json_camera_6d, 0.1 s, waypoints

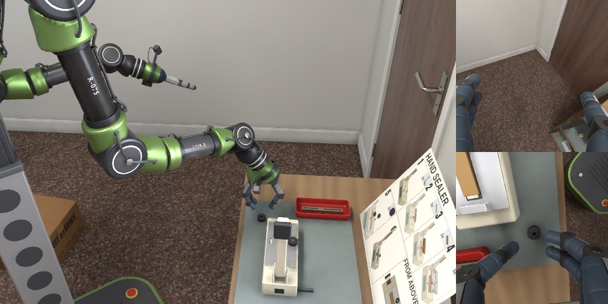R 101 150 1343, 4 81 59, -98 -8 18, 34, tips 0 -26 145, 12 25 146, -12 25 146. L -174 -235 1511, 54 7 84, 77 36 -52, 126, tips 0 75 145, 12 -74 147, -12 -74 147. Base. Camera 1010, -3 -80 -60
{"right": {"position": [0.101, 0.150, 1.343], "rotation": [-0.192, 0.586, -0.788, -0.981, -0.083, 0.178], "gripper": 0.034, "thumb": [0.000, -0.026, 0.145], "index": [0.012, 0.025, 0.146], "middle": [-0.012, 0.025, 0.146]}, "left": {"position": [-0.174, -0.235, 1.511], "rotation": [0.337, -0.931, -0.141, 0.774, 0.359, -0.522], "gripper": 0.126, "thumb": [0.000, 0.075, 0.145], "index": [0.012, -0.074, 0.147], "middle": [-0.012, -0.074, 0.147]}, "base": [0.000, 0.000, 0.000]}

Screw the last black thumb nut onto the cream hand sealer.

{"right": {"position": [0.100, 0.170, 1.366], "rotation": [-0.168, 0.593, -0.788, -0.985, -0.073, 0.155], "gripper": 0.033, "thumb": [0.000, -0.025, 0.145], "index": [0.012, 0.025, 0.147], "middle": [-0.012, 0.024, 0.146]}, "left": {"position": [-0.173, -0.234, 1.510], "rotation": [0.336, -0.931, -0.142, 0.774, 0.359, -0.522], "gripper": 0.126, "thumb": [0.000, 0.075, 0.145], "index": [0.012, -0.074, 0.147], "middle": [-0.012, -0.074, 0.147]}, "base": [0.000, 0.000, 0.001]}
